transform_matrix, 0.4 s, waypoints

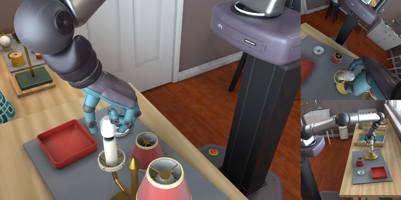R 590 157 225, 18 -2 -98, -98 7 -18, 38, tips 15 20 124, 23 73 125, 6 73 125, -10 40 66, -22 39 60. Base. Camera 732 566 608, -40 -69 -60, -87 50 0
matrix: -0.071 -0.982 0.175 0.590 -0.997 0.069 -0.018 0.157 0.006 -0.176 -0.984 0.225; gripper: 0.038; thumb: 0.015 0.020 0.124; index: 0.023 0.073 0.125; middle: 0.006 0.073 0.125; ring: -0.010 0.040 0.066; little: -0.022 0.039 0.060
base: 0.000 0.000 0.000

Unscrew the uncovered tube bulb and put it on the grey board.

matrix: -0.864 -0.496 0.088 0.590 -0.504 0.850 -0.152 0.156 0.001 -0.175 -0.985 0.225; little: -0.021 0.039 0.060
